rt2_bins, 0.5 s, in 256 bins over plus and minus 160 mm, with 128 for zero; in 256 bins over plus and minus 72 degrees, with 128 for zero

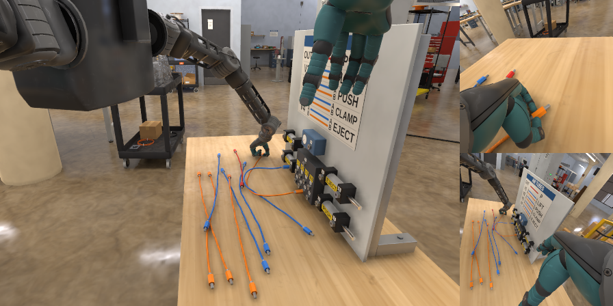R 512 -243 513, -17 7 -98, 39 92 0, 96, tips 15 -12 123, 21 106 124, 4 106 125, -13 107 122. L 329 711 -1, 26 19 -95, 91 -39 17, 4, tips 17 -33 107, 18 -60 108, 7 -43 74, -10 -40 66. Base. Camera 478 -629 575, -22 90 -38, 97 24 0

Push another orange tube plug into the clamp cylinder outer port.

0 128 128 128 128 128 128 0 128 128 128 128 128 128 128 128 128 128 128 128 128 128 128 128 128 128 255 130 111 118 131 143 119 128 128 124 128 128 123 128 128 128
